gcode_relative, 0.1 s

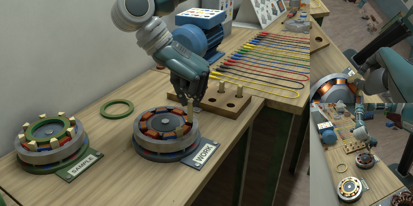R 441 -19 114, -1 -2 -100, -94 -35 1, 1, tips 15 35 124, 16 57 126, 7 45 63, -10 43 56, -22 41 51. Base. Camera 180 420 418, 54 -66 -51, -79 -60 -6

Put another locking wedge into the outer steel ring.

G91 G1 X0.3 Y0.5 Z-1.5 A0.0 B0.5 C0.0 S0.0
